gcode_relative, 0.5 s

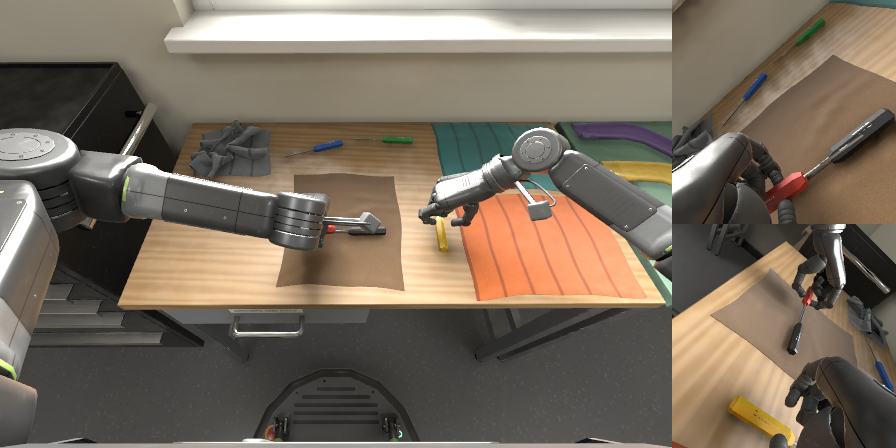R 457 -227 807, -1 0 -100, 6 100 0, 16, tips 17 24 107, 17 69 108, 6 43 74, -10 40 66, -21 40 59. L 435 33 807, 0 0 -100, -100 4 0, 5, tips 18 -33 105, 18 -61 108, 6 -45 63, -10 -43 56, -22 -42 51. Base. Head 0 52. Camera 101 -1 1336, 56 0 -83, 0 -100 0

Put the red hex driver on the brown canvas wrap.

T1 G91 G1 X-0.1 Y-0.5 Z-18.7 A-0.4 B-0.5 C0.0 S16.5
T2 G91 G1 X0.4 Y0.1 Z-14.2 A-0.1 B0.2 C1.1 S0.0
T2 M100 (index) 0.8 0.5 -1.0
